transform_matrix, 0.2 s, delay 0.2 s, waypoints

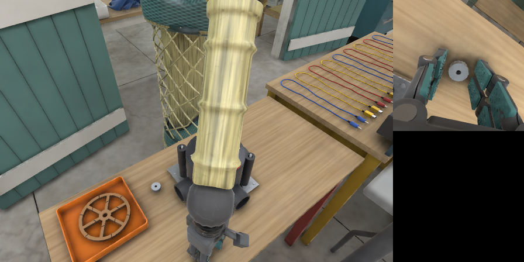R 635 -797 25, 0 -1 -100, 0 -100 1, 45. Camera 749 -975 645, -45 55 -71, 77 63 0
matrix: 1.000 0.003 0.002 0.635 0.003 -1.000 -0.008 -0.797 0.002 0.008 -1.000 0.025; gripper: 0.045

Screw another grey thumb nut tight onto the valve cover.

matrix: 1.000 -0.005 0.003 0.635 -0.005 -1.000 -0.009 -0.796 0.004 0.009 -1.000 0.025; gripper: 0.017
